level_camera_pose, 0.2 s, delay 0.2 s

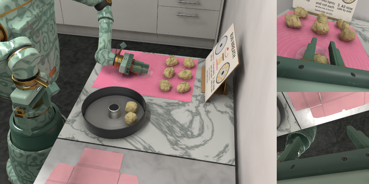R -288 656 678, 0 100 0, -26 0 -97, 110. L 35 928 1286, 96 21 -16, -16 0 -99, 30. Base. Camera 964, 0 64 77, 100 0 0
R428664419500600500474500403110 L509732571596521484484500401030 B500500500

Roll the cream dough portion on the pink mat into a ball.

L491730567596522484484500401030
